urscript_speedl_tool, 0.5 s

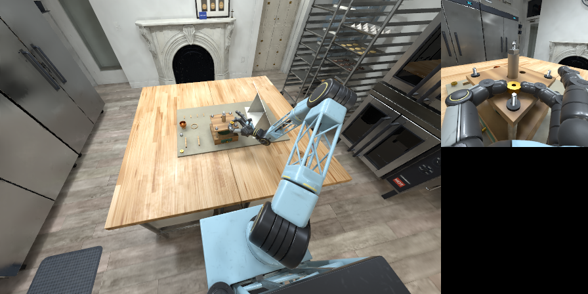R 78 718 825, -84 -1 54, 54 1 84, 21, tips 0 -25 158, 30 95 176, 0 20 160, -30 95 176. Base. Camera 1792, 0 77 64, 100 0 0

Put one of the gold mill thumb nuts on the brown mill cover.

speedl(in_tool([0.000, 0.000, 0.000, 0.00, 0.00, 0.00]), a=5)
rq_move(206)
set_thumb([0.000, -0.011, 0.000])
set_index([0.000, 0.000, 0.000])
set_middle([0.000, 0.014, 0.003])
set_ring([0.000, 0.000, 0.000])
set_base([0.000, 0.000, 0.000])
